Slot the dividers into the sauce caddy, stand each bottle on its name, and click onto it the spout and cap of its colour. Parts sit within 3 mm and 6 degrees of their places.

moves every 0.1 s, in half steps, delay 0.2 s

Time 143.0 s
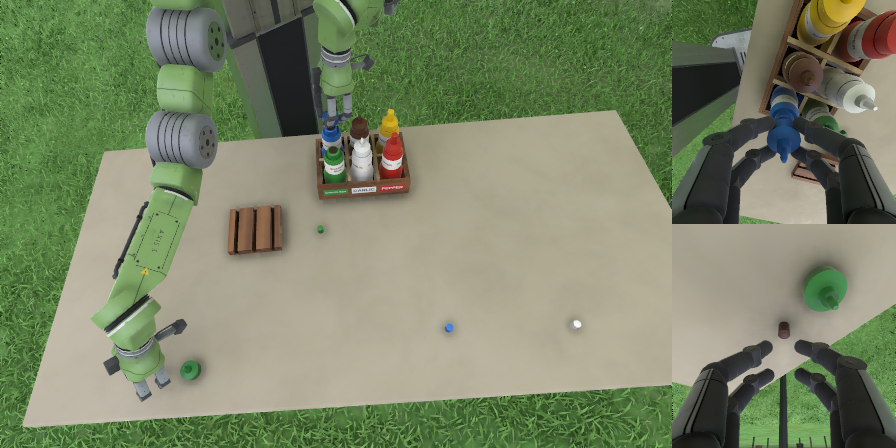C562 R390695274470591472569500428023t518480647i518520646m482520647r482480647e422625366 L485661413487599495539500408019t519517646i518482646m482484646r482516646e516631483

L500506503499500499500
L500514503
R501504504 L499522501499500496500
R506516506499500499500 L499524501e503504503
R506524506t500506500i500495500m500495500r500505500 L499522501e501500504
R503518503 L500522503i501508497m501508497
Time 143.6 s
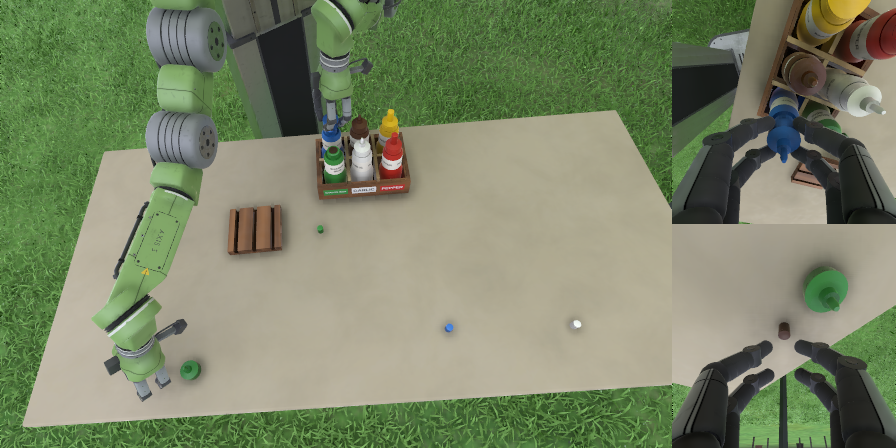C562 R390696274470591472569500428023t518480647i518520646m482520647r482480647e422625366 L485665412489599494539499408019t519517646i518482646m482484646r482516646e516633483

R501510501t500506500m500495500r500505500 L500518503t500497499i500504499m500504499r500496499
R501504501t500506500i500495500m500495500r500505500 L500512503t500499500i500500501m500501500r500499500
R501504504t500506500i500495500m500495500r500505500 Lt500501500i500499500m500499500r500501500
R500502503t500500499i500501500m500495500r500505500 Lt500502500i500498500m500498500r500502500
Rm500495500r500505500 Lt500503500m500498500r500502500
